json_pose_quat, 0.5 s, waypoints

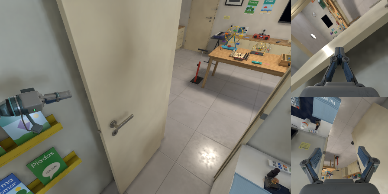R 359 -404 1382, 33 0 -94, 0 100 0, 96. L 436 396 1419, 80 -57 -20, 24 60 -76, 0. Base. Head 11 38. Camera 76 16 1740, 78 15 -61, 19 -98 0
{"right": {"position": [0.359, -0.404, 1.382], "rotation": [0.166, 0.000, 0.986, 0.001], "gripper": 0.096}, "left": {"position": [0.436, 0.396, 1.419], "rotation": [0.459, -0.105, 0.767, -0.435], "gripper": 0.000}, "base": [0.000, 0.000, 0.000], "head": [0.192, 0.659]}

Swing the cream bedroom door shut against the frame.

{"right": {"position": [0.360, -0.403, 1.382], "rotation": [0.165, 0.000, 0.986, 0.000]}, "left": {"position": [0.534, 0.446, 1.422], "rotation": [0.469, -0.127, 0.764, -0.424]}}
